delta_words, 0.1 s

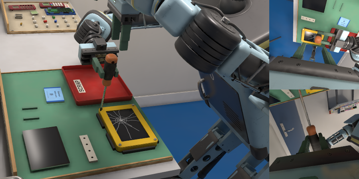R -11 503 910, 38 14 -91, 92 1 39, 31. L 10 394 894, 1 100 0, -35 0 94, 56. Base. Camera 708, 7 52 85, 99 -13 0

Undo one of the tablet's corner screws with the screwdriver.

R right 23 up 8 near 6 tipnear 6 cw 1 tipright 3 close 31 L right 0 B500500500
